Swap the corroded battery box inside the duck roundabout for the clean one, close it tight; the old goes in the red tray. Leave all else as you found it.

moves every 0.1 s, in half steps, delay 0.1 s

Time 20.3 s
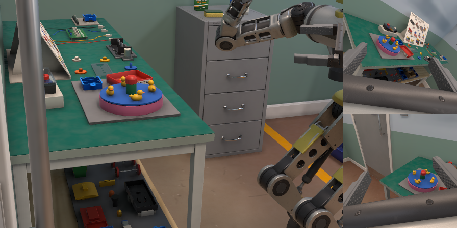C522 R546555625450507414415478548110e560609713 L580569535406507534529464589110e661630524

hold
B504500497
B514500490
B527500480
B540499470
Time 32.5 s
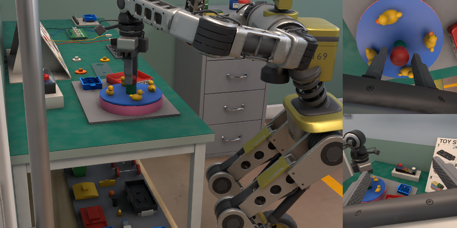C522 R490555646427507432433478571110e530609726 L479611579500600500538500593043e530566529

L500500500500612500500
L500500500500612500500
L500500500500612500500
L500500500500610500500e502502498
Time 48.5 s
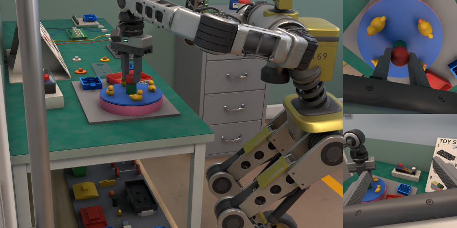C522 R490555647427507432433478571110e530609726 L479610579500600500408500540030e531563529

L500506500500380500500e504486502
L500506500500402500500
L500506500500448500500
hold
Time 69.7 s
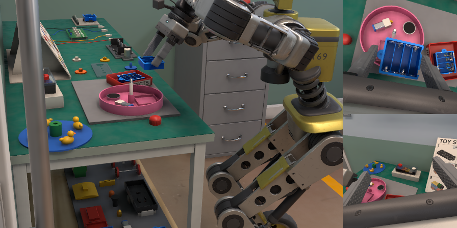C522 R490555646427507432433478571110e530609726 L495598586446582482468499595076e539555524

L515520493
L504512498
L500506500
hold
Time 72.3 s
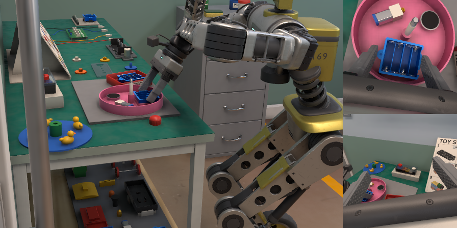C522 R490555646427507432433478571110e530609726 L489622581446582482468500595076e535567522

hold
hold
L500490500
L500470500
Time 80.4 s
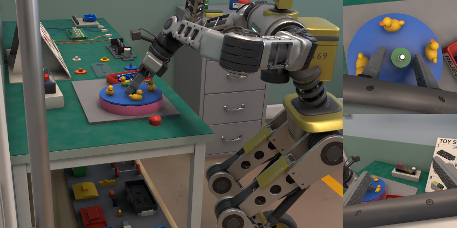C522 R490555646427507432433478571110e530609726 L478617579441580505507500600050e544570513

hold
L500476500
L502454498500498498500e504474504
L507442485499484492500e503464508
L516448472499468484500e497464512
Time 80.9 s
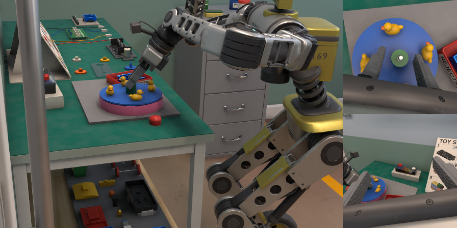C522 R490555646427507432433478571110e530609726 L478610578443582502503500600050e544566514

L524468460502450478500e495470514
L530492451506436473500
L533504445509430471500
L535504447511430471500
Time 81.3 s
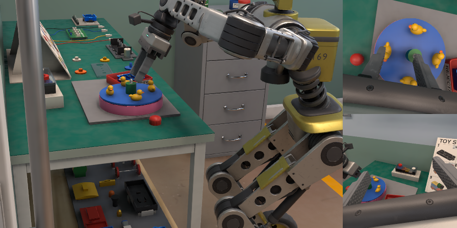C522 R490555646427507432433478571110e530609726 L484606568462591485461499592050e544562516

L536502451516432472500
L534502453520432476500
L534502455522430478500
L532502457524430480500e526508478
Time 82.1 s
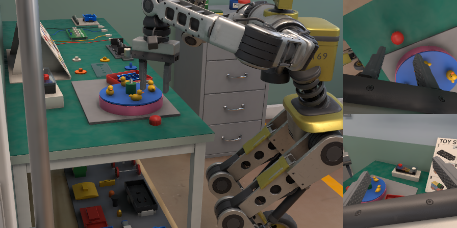C522 R490555646427507432433478571110e530609726 L497610551500600499403500525050e553567508

L502562498
L500548500
L500526500
hold
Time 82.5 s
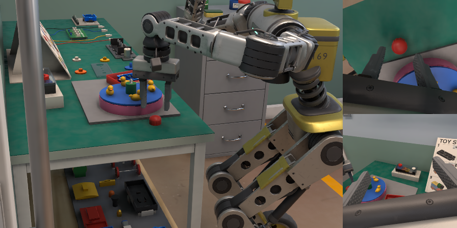C522 R490555646427507432433478571110e530609726 L497620551500600500402500522050e554571506

hold
hold
L500518498
L502536498
L502542500
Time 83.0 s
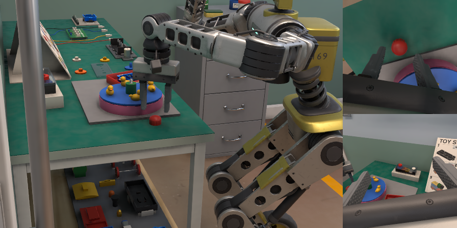C522 R490555647427507432433478571110e530609726 L497623550500600500402500522050e554572506

L500534500
L500520500
L500508500
hold
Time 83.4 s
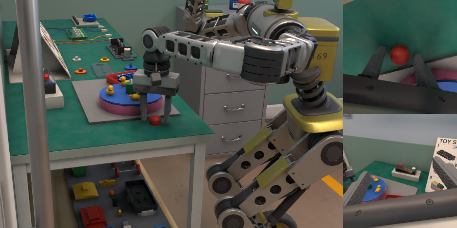C522 R490555646427507432433478571110e530609726 L498629550500600500402500522050e554574506

hold
L500500500500500500460
L500500500500500500460
L500500500500500500460
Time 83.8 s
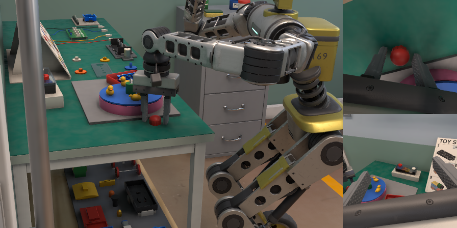C522 R490555646427507432433478571110e530609726 L497629550500600500402500522030e554574506

L500500500500500500490
L500496500500500500490
L500480500500500500490
L500460500
L498438504500498500500
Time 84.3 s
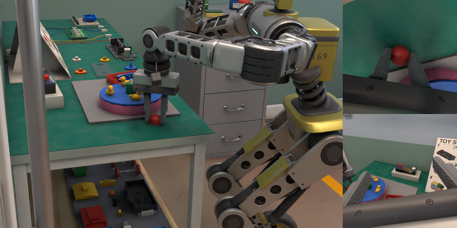C522 R490555646427507432433478571110e530609726 L497626550500600500402500522030e554573506

L493422511500494500500e489466513
L481428532500482498500e470460527
L467440553500466498500
L456454568500456500500
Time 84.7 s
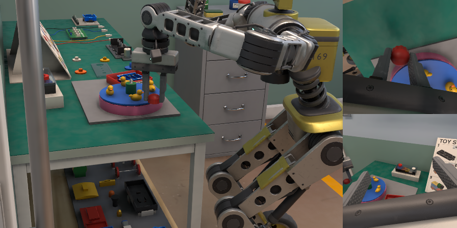C522 R490555646427507432433478571110e530609726 L495611555500600500401500513030e548565511

L453460577500452500500
L453464577500452500500
L454468572500456502500
L461482560500462502500
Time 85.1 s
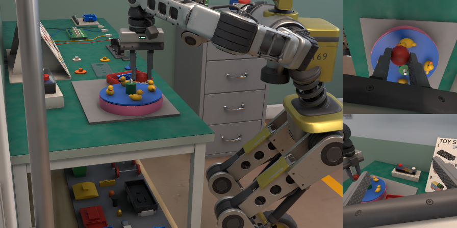C522 R490555646427507432433478571110e530609726 L485603571501600500402501478030e536559525

L472498547500472502500
L484520526500484500500
L493530511
L498526502502498500500
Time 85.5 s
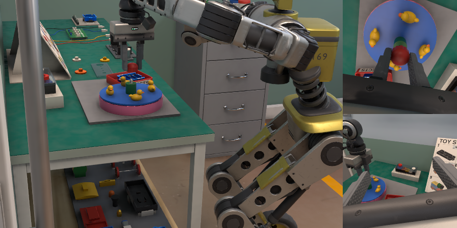C522 R490555646427507432433478571110e530609726 L480604579500600500408500461030e531559530

L500514500
L500506498
hold
hold
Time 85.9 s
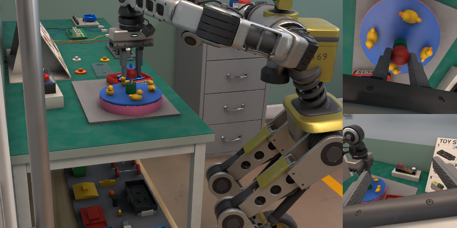C522 R490555646427507432433478571110e530609726 L479607579500600500408500461030e531560530

hold
L500506502
L498514502
L498520502
L500518502
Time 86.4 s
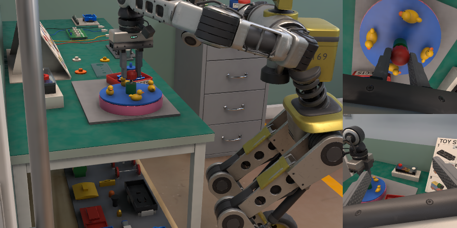C522 R490555646427507432433478571110e530609726 L479609579500600500408500461030e531561530

L500512500
hold
hold
hold
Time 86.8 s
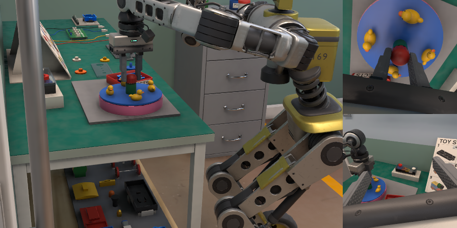C522 R490555647427507432433478571110e530609726 L479610580500600500408500461030e531561530

L500506500500518500500
L500506500500542500500
L500506500500574500500
L500506498500600500500e498506498
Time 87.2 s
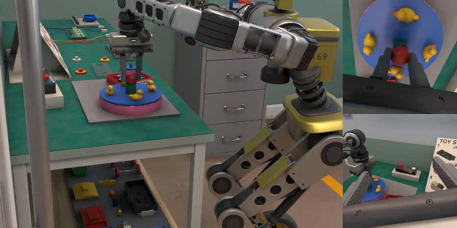C522 R490555646427507432433478571110e530609726 L479610580500600500401500489030e531562529

L500506498500612500500
L500506498500616500500
L498506500500616500500
L498506500500616500500
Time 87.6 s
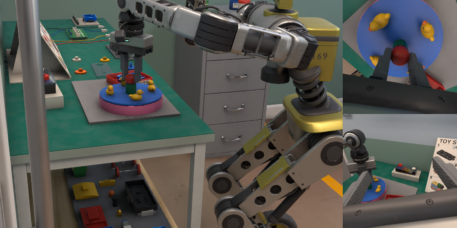C522 R490555646427507432433478571110e530609726 L480610579500600500425500566030e530564529

L498506500500616500500
L498506500500616500500
L498506500500616500500
L496506500500616500500e498508500
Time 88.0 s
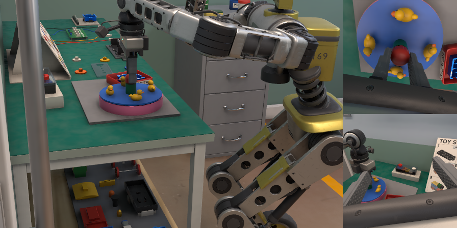C522 R490555646427507432433478571110e530609726 L480610579500600500498500600030e530566529

L496506500500616502500
L496506502500616502500
L498506502500616500500
L498506502500616500500
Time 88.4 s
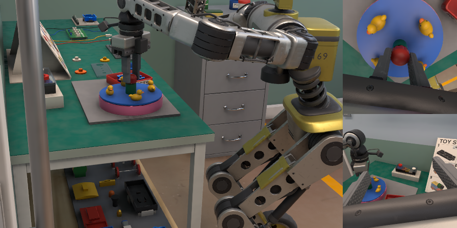C522 R490555646427507432433478571110e530609726 L479610579500600500573500568030e529568529

L498506502500616500500e500502500
L498506502500618500500
L498506504500618500500
L498506504500616500500
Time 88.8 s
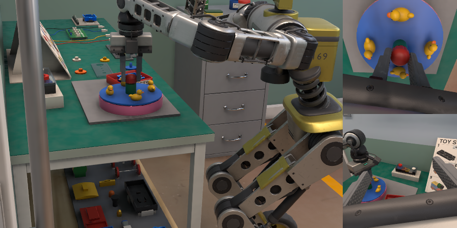C522 R490555646427507432433478571110e530609726 L479610579500600500600500491030e529569529

L500506504500616500500
L500506504500616500500
L500506504500618500500
L500506502500618500500
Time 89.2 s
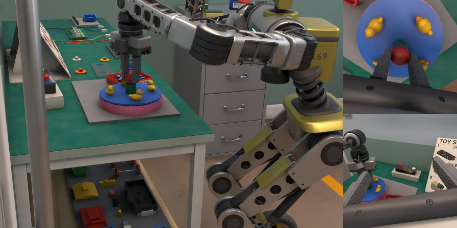C522 R490555646427507432433478571110e530609726 L479610579500600500560500420030e529571529

L502508502500616500500
L502508502500608500500
L502506502500570498500
L502506502500528498500
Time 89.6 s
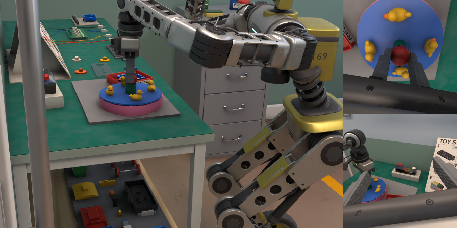C522 R490555646427507432433478571110e530609726 L479610579499600500494500400030e528572529

hold
hold
L500500500500500500500
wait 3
L500500500500500500513
hold
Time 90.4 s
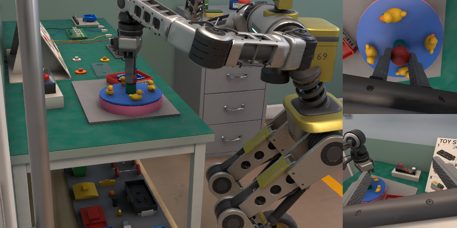C522 R490555646427507432433478571110e530609726 L479610579499600500491500400030e528572529

hold
hold
L500500500500498500500
L500502500500462498500
L502504500502418498500
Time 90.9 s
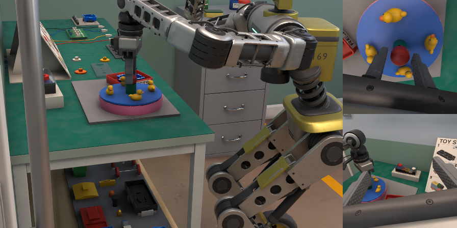C522 R490555646427507432433478571110e530609726 L479611579500600500502500400043e528572529

L502502500500392500500
L502502500500384500500
L500500502500382500500
L500500500500382500500
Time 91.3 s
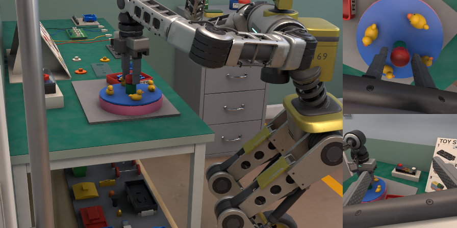C522 R490555646427507432433478571110e530609726 L479611579500600500574500433043e528572529

L500500500500384500500e502490500
L500500500500384500500
L500500500500382500500
L500500500500382500500
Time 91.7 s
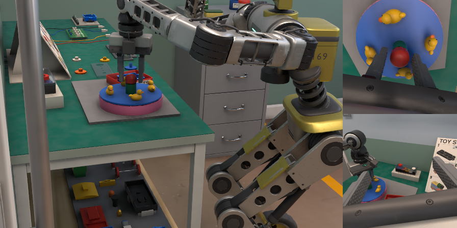C522 R490555646427507432433478571110e530609726 L479611579500600500599500512043e529570529

L500500500500384500500
L500500500500384502500
L500500500500384500500e502490500
L500500500500382500500
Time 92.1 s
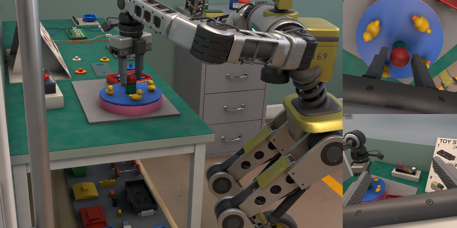C522 R490555646427507432433478571110e530609726 L479611579500600500556500583043e529569529

L498498500500382500500
L500500500500384500500
L500500500500384500500
L500500500500384500500e504488500
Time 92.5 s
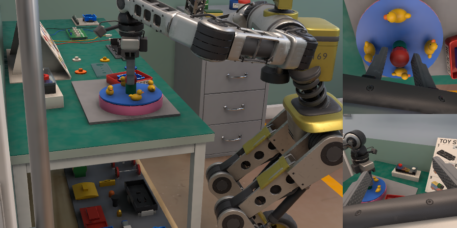C522 R490555646427507432433478571110e530609726 L479611579500600500475500597043e529568529

L500500500500382500500
L500500500500382500500
L500500500500384500500
L500500500500388500500
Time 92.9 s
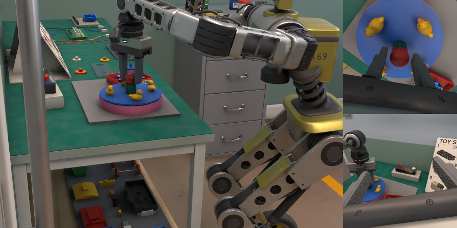C522 R490555646427507432433478571110e530609726 L479611579500600500410500544043e530565529

L500500500500422500500
L500500500500466500460
L500500500500492500460
L500500500500500500470
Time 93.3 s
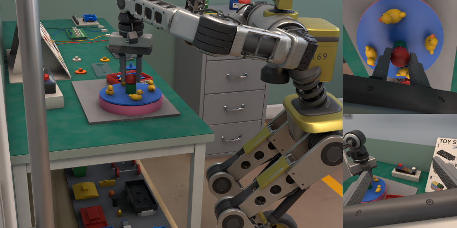C522 R490555646427507432433478571110e530609726 L479611579500600500400500510030e530565529

hold
L500500500500502500500
L500502500500516500500
L500506500500534500500
L500506500500564500500
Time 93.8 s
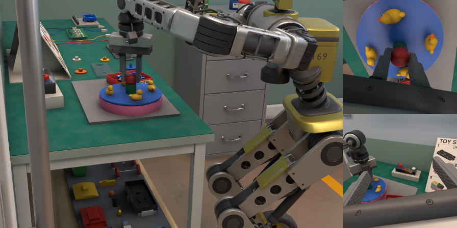C522 R490555646427507432433478571110e530609726 L479611579500600500402500518030e530565529

L500506500500594500500
L500506500500610500500e498504500
L500506500500614500500
L500506500500614500500
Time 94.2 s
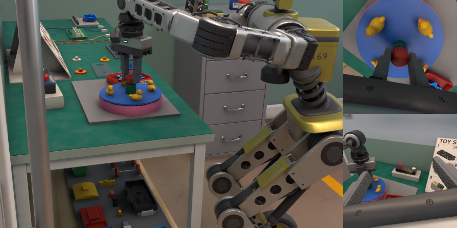C522 R490555646427507432433478571110e530609726 L479611579500600500434500575030e530566529

L500506500500614500500
L500506500500614500500
L500506500500614500500
L500506500500614500500
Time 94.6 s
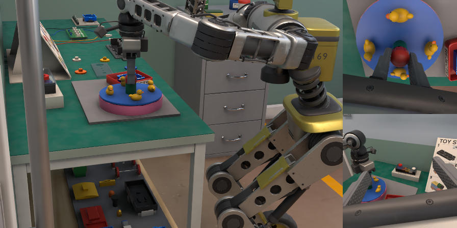C522 R490555646427507432433478571110e530609726 L479611579500600500511500599030e529568529

L500506500500614500500
L500506500500614500500
L500506500500614500500e500502500
L500506500500614500500
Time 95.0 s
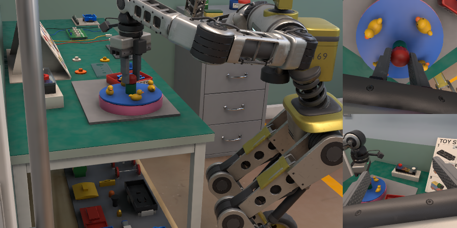C522 R490555646427507432433478571110e530609726 L479611579500600500580500560030e529570529

L500506500500612500500
L500506500500614500500
L500506500500614500500
L500506500500614500500
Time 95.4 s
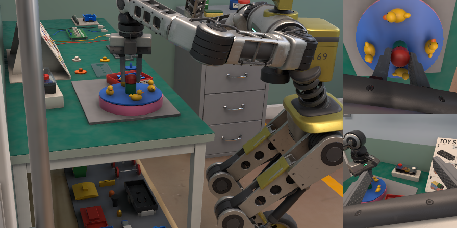C522 R490555646427507432433478571110e530609726 L479611579500600500598500482030e529571529

L500506500500614500500
L500506500500614500500
L500506500500614500500
L500506500500614500500e502500498
